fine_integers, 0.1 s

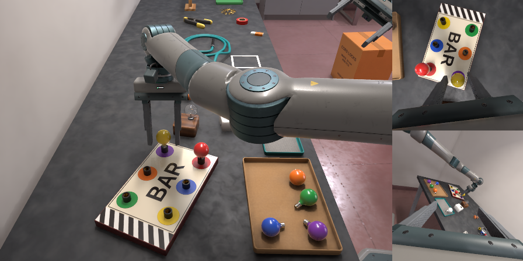R 603 -106 253, 0 97 -26, 91 11 41, 128. L 704 515 66, -19 16 -97, 61 79 1, 62. Camera 151 827 603, 62 -47 -63, -61 -79 -1
60305,-10620,25337,-11213,-17476,-13457,12800,70416,51476,6572,-9368,-27462,-1332,6155

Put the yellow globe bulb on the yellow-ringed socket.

60298,-10619,25336,-11211,-17482,-13474,12800,70456,51638,6570,-16169,-23646,-2682,6154
